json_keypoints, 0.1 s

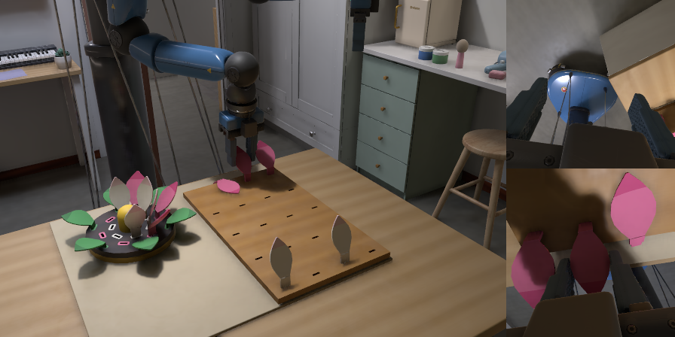R 308 -281 69, -7 9 -99, -76 -64 0, 42. L 571 22 280, 0 0 -100, 0 -100 0, 94. Base. Camera 552 -1325 581, -18 87 -45, 98 19 -3
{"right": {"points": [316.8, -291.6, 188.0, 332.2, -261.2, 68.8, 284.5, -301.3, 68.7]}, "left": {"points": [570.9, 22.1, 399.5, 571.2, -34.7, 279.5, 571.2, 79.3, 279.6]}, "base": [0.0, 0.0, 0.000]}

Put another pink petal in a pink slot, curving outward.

{"right": {"points": [316.8, -291.0, 203.9, 330.1, -262.4, 84.7, 286.8, -298.9, 84.5]}, "left": {"points": [571.0, 22.0, 399.5, 571.3, -34.9, 279.4, 571.3, 79.1, 279.6]}, "base": [0.0, -0.1, 0.000]}
